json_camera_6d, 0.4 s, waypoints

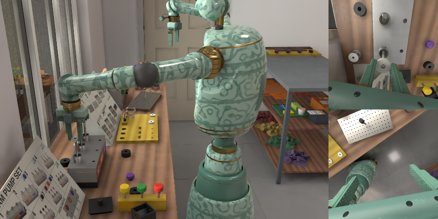R 58 -402 2177, 0 93 38, 33 -36 88, 110. L -343 106 1407, 1 93 37, 98 6 -17, 30. Base. Camera 807, 0 -93 -37
{"right": {"position": [0.058, -0.402, 2.177], "rotation": [-0.946, -0.119, 0.303, 0.325, -0.357, 0.876], "gripper": 0.110}, "left": {"position": [-0.343, 0.106, 1.407], "rotation": [0.180, -0.367, 0.913, 0.984, 0.058, -0.171], "gripper": 0.030}, "base": [0.000, 0.000, 0.000]}

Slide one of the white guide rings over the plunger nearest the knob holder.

{"right": {"position": [0.058, -0.402, 2.177], "rotation": [-0.946, -0.119, 0.303, 0.325, -0.357, 0.876], "gripper": 0.110}, "left": {"position": [-0.343, 0.138, 1.420], "rotation": [0.180, -0.367, 0.913, 0.984, 0.062, -0.169], "gripper": 0.000}, "base": [0.000, 0.000, 0.000]}
